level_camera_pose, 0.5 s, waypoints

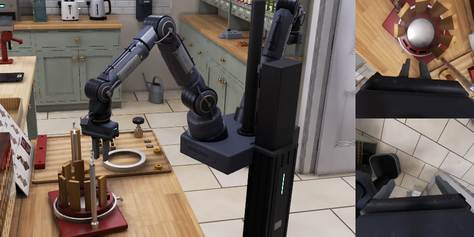R 578 538 2308, 0 100 0, 73 0 68, 110. L -231 663 1374, 0 100 -1, -90 0 43, 24. Base. Camera 1704, 1 36 93, 100 -3 0
R645635827500600500573500568110 L442666594500600499410500543024 B500500500

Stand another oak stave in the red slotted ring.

L434666636500600499402500522028
